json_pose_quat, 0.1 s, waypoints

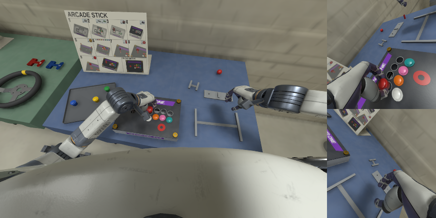R 384 -337 162, 0 0 -100, 99 15 0, 32, tips 15 23 124, 24 70 125, 6 71 125, -10 40 66, -21 39 59. L 411 55 101, 0 0 -100, -75 66 0, 27, tips 15 -26 124, 24 -68 125, 6 -69 125, -10 -43 56, -22 -42 50. Base. Head -3 62. Camera 114 -3 647, 47 -2 -88, -5 -100 0
{"right": {"position": [0.384, -0.337, 0.162], "rotation": [0.000, -0.652, -0.759, 0.000], "gripper": 0.032, "thumb": [0.015, 0.023, 0.124], "index": [0.024, 0.070, 0.125], "middle": [0.006, 0.071, 0.125], "ring": [-0.010, 0.040, 0.066], "little": [-0.021, 0.039, 0.059]}, "left": {"position": [0.411, 0.055, 0.101], "rotation": [0.001, 0.410, -0.912, 0.002], "gripper": 0.027, "thumb": [0.015, -0.026, 0.124], "index": [0.024, -0.068, 0.125], "middle": [0.006, -0.069, 0.125], "ring": [-0.010, -0.043, 0.056], "little": [-0.022, -0.042, 0.050]}, "base": [0.000, 0.000, 0.000], "head": [-0.050, 1.080]}

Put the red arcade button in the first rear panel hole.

{"right": {"position": [0.384, -0.337, 0.163], "rotation": [0.001, -0.649, -0.761, 0.000], "middle": [0.006, 0.070, 0.125]}, "left": {"position": [0.411, 0.056, 0.082], "rotation": [0.002, 0.409, -0.913, -0.001], "gripper": 0.012, "thumb": [0.016, -0.039, 0.121], "index": [0.023, -0.061, 0.124], "middle": [0.006, -0.063, 0.123], "ring": [-0.010, -0.044, 0.056], "little": [-0.022, -0.042, 0.051]}, "head": [-0.056, 1.079]}
